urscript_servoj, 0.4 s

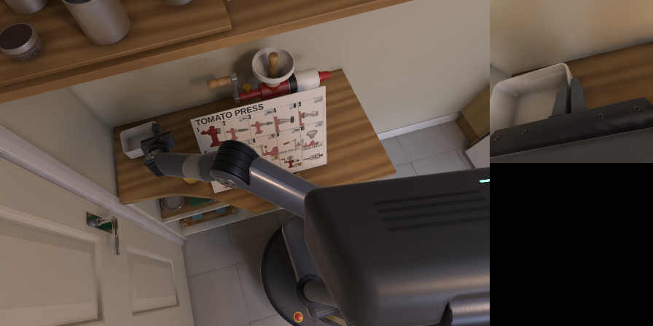R joints -55 72 48 -76 43 -77, 605 523 60, 86 8 -50, 9 -100 0, 4. Torso joints 570. Base. Camera -21 281 974, 41 -4 -91, -25 -97 -7
servoj([-0.9607, 1.2583, 0.8294, -1.3332, 0.7467, -1.3511])
rq_move(246)
set_torso([0.570])
set_base([0.000, 0.000, 0.0000])

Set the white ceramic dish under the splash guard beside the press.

servoj([-0.9636, 1.2502, 0.8353, -1.3393, 0.7585, -1.3421])
rq_move(254)
set_base([0.000, 0.000, 0.0003])
